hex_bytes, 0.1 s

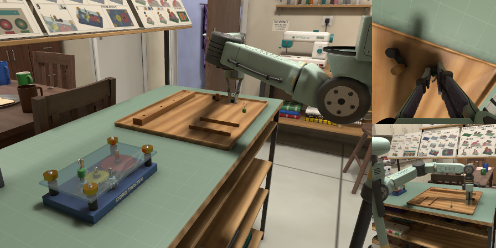R 209 358 1242, 0 100 0, 99 0 -16, 13. Base. Camera 384, 0 36 93, 100 0 0

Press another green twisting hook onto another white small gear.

7D87EB7BC80180080FF10800800800
